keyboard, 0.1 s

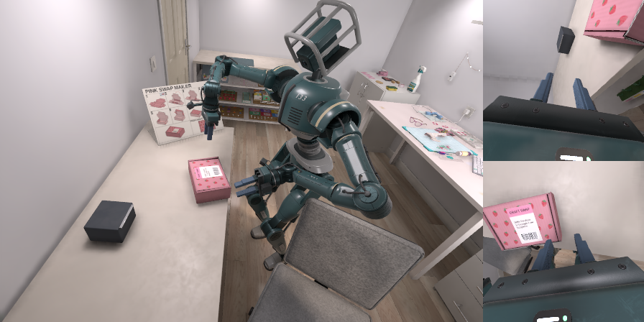R -100 549 894, -7 100 -4, -36 1 93, 42. L 47 592 598, -93 23 -30, 22 97 7, 40. Base. Camera 1551, 6 61 79, 100 -10 0

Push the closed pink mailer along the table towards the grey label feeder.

R> d6 f15 s1 k2 q7 j3 z36
